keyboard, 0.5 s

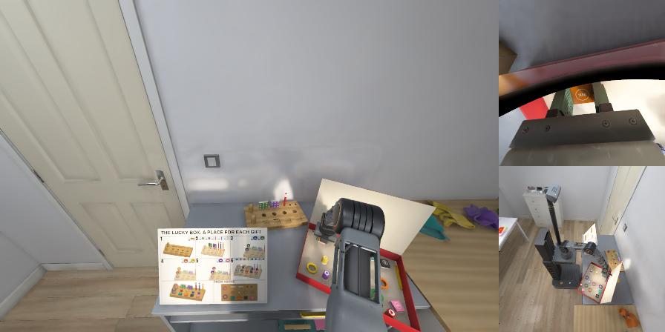R 385 783 537, 13 97 23, 88 0 -48, 32. Base. Camera 808, 0 53 85, 100 0 0

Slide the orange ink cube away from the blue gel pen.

> a10 r4 s9 q11 x6
